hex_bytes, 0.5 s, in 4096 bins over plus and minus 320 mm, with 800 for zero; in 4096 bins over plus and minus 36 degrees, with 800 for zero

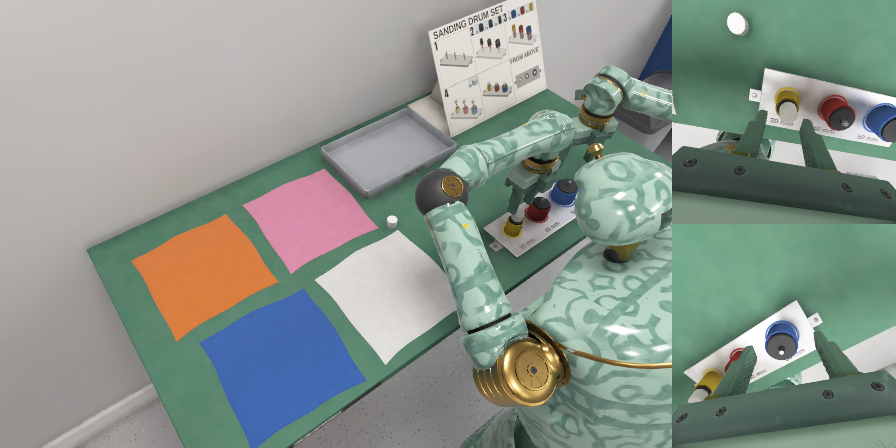R 586 844 926, 0 100 0, 96 0 27, 72. L 422 847 783, 1 100 -1, 82 0 57, 42. Base. Camera 958, 0 76 65, 100 0 0

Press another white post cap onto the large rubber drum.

7EF70F80C7FD7FC7586198315E57EB7FB802BA79F1800800800
